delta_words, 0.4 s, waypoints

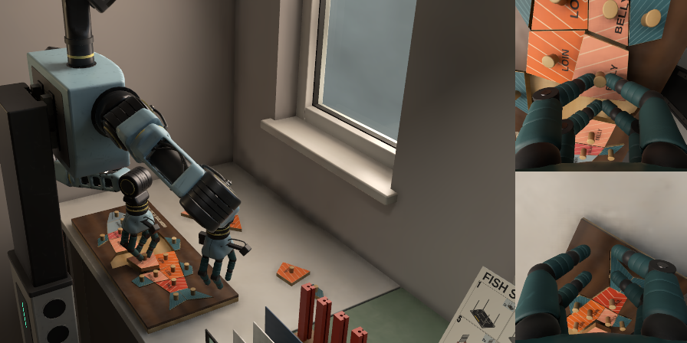R -73 974 1345, 0 100 0, -46 0 -89, 23, tips 19 -19 131, 19 20 131, -19 20 131, -19 -20 131. L -296 994 1483, 0 100 0, -73 0 -68, 7, tips 19 10 131, 19 -13 131, -19 -4 130, -19 7 130. Base. Camera 1872, 1 44 90, 100 -3 0

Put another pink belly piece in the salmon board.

R right 0 tipaway 0 close 1t500499500i500501500m500501500r500499500 L down 14 near 1 tipaway 0 close 7t500492497i500513494m500512493r500488494 B500500500
